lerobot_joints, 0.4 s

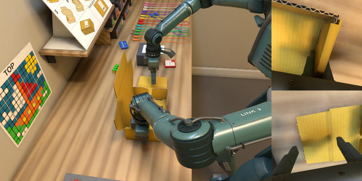R joints 76 43 -99 87 82 -69 38, 490 -225 828, 0 5 -100, -13 99 5, 88. L joints 80 25 -112 82 84 -62 62, 485 117 795, 1 -2 -100, -3 100 -2, 9. Torso joints 421. Base. Camera 379 624 1553, 17 -70 -69, -98 -18 -6
{"right_j1.pos": 76.1, "right_j2.pos": 43.3, "right_j3.pos": -99.1, "right_j4.pos": 87.5, "right_j5.pos": 82.3, "right_j6.pos": -69.2, "right_j7.pos": 38.5, "right_grip.pos": 80, "left_j1.pos": 80.1, "left_j2.pos": 25.1, "left_j3.pos": -111.5, "left_j4.pos": 82.1, "left_j5.pos": 84.0, "left_j6.pos": -62.2, "left_j7.pos": 61.9, "left_grip.pos": 8, "t1.pos": 420.8, "forward.pos": 0.0, "left.pos": 0.0, "turn_left.pos": 0.0}

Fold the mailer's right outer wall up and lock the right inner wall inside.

{"right_j1.pos": 71.7, "right_j2.pos": 41.4, "right_j3.pos": -98.7, "right_j4.pos": 81.8, "right_j5.pos": 81.2, "right_j6.pos": -65.7, "right_j7.pos": 40.7, "right_grip.pos": 80, "left_j1.pos": 79.9, "left_j2.pos": 25.1, "left_j3.pos": -111.6, "left_j4.pos": 81.9, "left_j5.pos": 83.9, "left_j6.pos": -61.9, "left_j7.pos": 61.6, "left_grip.pos": 6, "t1.pos": 420.9, "forward.pos": -0.2, "left.pos": 0.1, "turn_left.pos": 0.0}
